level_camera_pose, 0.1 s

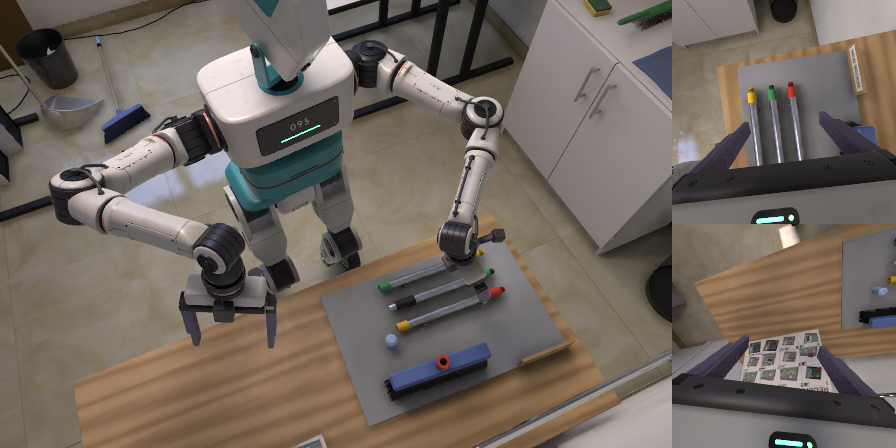R -218 921 284, -9 97 -24, 100 9 -1, 128. L 303 1150 515, 32 94 12, 35 0 -94, 128. Base. Camera 1309, -2 87 50, 100 3 0
R446730321491597476600509499128 L576787379532594512535500406128 B500500500

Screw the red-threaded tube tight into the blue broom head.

R455736317494594467599500483128 L576788379532594511535500406128
